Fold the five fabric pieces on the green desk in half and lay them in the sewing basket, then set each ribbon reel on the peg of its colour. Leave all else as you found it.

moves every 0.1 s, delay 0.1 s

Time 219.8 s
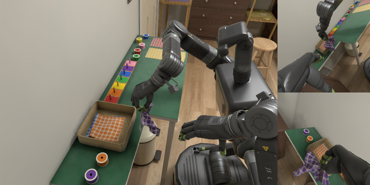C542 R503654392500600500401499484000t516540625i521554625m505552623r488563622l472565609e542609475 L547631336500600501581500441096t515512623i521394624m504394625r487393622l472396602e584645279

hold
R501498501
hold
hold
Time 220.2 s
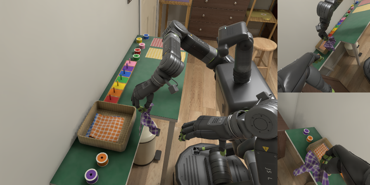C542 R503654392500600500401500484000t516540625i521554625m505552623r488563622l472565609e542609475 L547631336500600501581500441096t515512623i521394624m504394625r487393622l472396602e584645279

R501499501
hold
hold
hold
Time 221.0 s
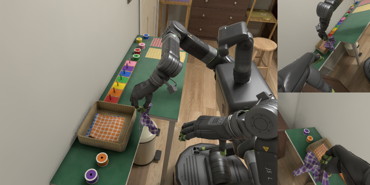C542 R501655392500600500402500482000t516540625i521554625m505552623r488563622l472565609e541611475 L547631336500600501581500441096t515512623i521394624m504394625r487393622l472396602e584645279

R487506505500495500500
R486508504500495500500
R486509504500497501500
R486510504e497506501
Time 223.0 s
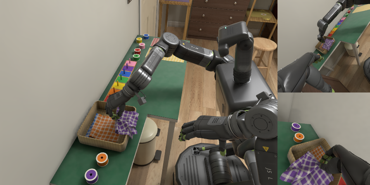C542 R472674398494600502403494476000t516540625i521554625m505552623r488563622l472565609e534625476 L547631336500600501581500441096t515512623i521394624m504394625r487393622l472396602e584645279

R497501502
hold
hold
hold
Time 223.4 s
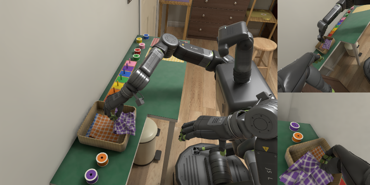C542 R471675399493600502403494476000t516540625i521554625m505552623r488563622l472565609e534626476 L547631336500600501581500441096t515512623i521394624m504394625r487393622l472396602e584645279

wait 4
R501498502
hold
hold
hold
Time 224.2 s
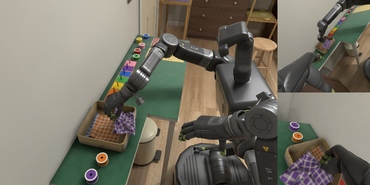C542 R471674399493600502403493476000t516540625i521554625m505552623r488563622l472565609e534626476 L547631336500600501581500441096t515512623i521394624m504394625r487393622l472396602e584645279

R498500501
R495501502500501500500
R492503503500502501500
R490503503
R487504503500502502500
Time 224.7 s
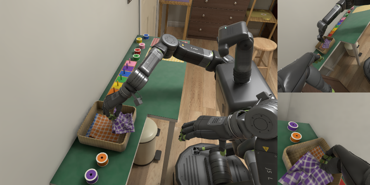C542 R468675400492600502403493477000t516540625i521554625m505552623r488563622l472565609e533628475 L547631336500600501581500441096t515512623i521394624m504394625r487393622l472396602e584645279

R486505504500502502500
R486506504500502502500
R486506504500502502500
R486508504500503501500
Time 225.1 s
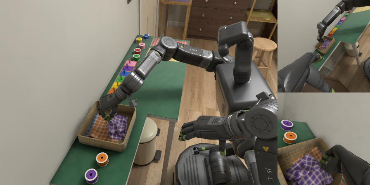C542 R462678401490600502403491480000t516540625i521554625m505552623r488563622l472565609e532630473 L547631336500600501581500441096t515512623i521394624m504394625r487393622l472396602e584645279

R488509503499504501500
R488510503499505501500
R489510503499505501500e496515491
R490510504500505500500e496519492
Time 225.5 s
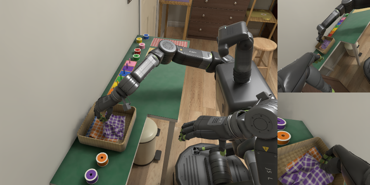C542 R456682402489599502402490485000t516540625i521554625m505552623r488563622l472565609e531634470 L547631336500600501581500441096t515512623i521394624m504394625r487393622l472396602e584645279

R492509503500504500500e497517493
R494507502500503501500e498513494
R495505502499502501500e498510495
hold
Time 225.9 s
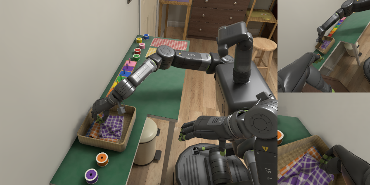C542 R453686402489599503401490490000t516540625i521554625m505552623r488563622l472565609e530640468 L547631336500600501581500441096t515512623i521394624m504394625r487393622l472396602e584645279

R500501502500501500500
hold
hold
hold
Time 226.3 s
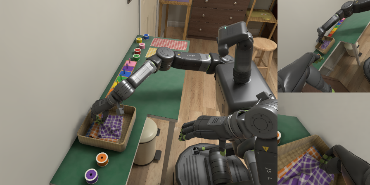C542 R452687403489599503401490491000t516540625i521554625m505552623r488563622l472565609e530641468 L547631336500600501581500441096t515512623i521394624m504394625r487393622l472396602e584645279

hold
R500499501500501500500t499494499i500506501m499508503r500497500l500497500
R498499501499502499500t499487498i500512501m499515503r500502500l500502500
R497499501499502499500t499486498i500513501m499515502
R498499501499502500500t500493500i500506500m500506500
R498499502500503500500t500499501i500500499m500499500
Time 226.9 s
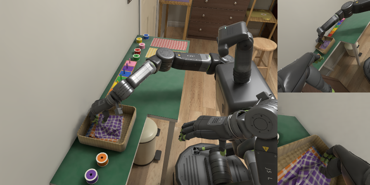C542 R451687403491600502401491494023t515528623i521566626m504567626r488564622l472566609e530641466 L547631336500600501581500441096t515512623i521394624m504394625r487393622l472396602e584645279

R498499502500503500500i500498500m500498500
R497499502500503499500
R498498501t500501500
R499492501500502501500
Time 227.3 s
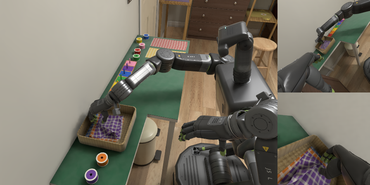C542 R450687403491600502400491498021t515529625i521565626m504565626r488565622l472566609e530641464 L547631336500600501581500441096t515512623i521394624m504394625r487393622l472396602e584645279

R500484501
R500479502500501503500
R500478501500501503500
R500479501500501503500
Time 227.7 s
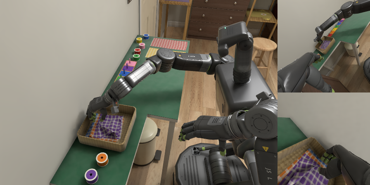C542 R449682403490599503401490499021t515529625i521564626m504565626r488565622l472567609e531639464 L547631336500600501581500441096t515512623i521394624m504394625r487393622l472396602e584645279

R500480501500501502500
R501487502
hold
hold
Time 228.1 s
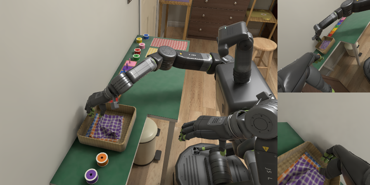C542 R449675403487599503401487500021t515529625i521564626m504565626r488565622l472567609e531636463 L547631336500600501581500441096t515512623i521394624m504394625r487393622l472396602e584645279

hold
R503500500
R506500499500500499500
R510502499500500498500
R513502499499499497500
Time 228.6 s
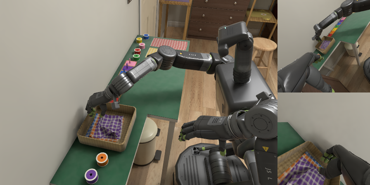C542 R451676403488599503401488500021t515529625i521564626m504565626r488565622l472567609e531636464 L547631336500600501581500441096t515512623i521394624m504394625r487393622l472396602e584645279

R514504498499499496500
R515504497499499496500
R515505497499500496500e500498501
R516505497499500495500
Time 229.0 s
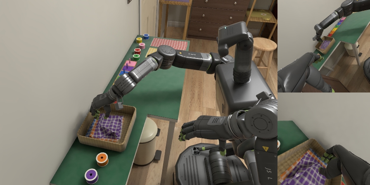C542 R456678402492600502400492499021t515529625i521564626m504565626r488565622l472567609e531636466 L547631336500600501581500441096t515512623i521394624m504394625r487393622l472396602e584645279

R515506498499499495500
R514507497499499495500
R512510497
R510512496499500498500
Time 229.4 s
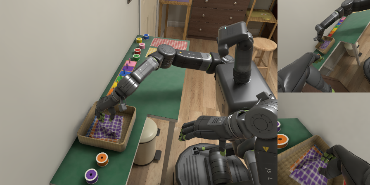C542 R461681400499600501400499499021t515529625i521564626m504565626r488565622l472567609e531636467 L547631336500600501581500441096t515512623i521394624m504394625r487393622l472396602e584645279

R507514497
R504514498
R503514497
R502513495
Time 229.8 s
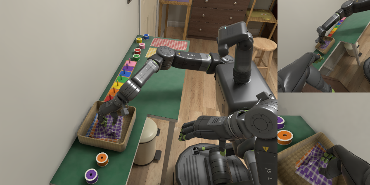C542 R463687399500600500400500499021t515529625i521564626m504565626r488565622l472567609e530640468 L547631336500600501581500441096t515512623i521394624m504394625r487393622l472396602e584645279

R502510491
R501504488
R501501485
R500499484
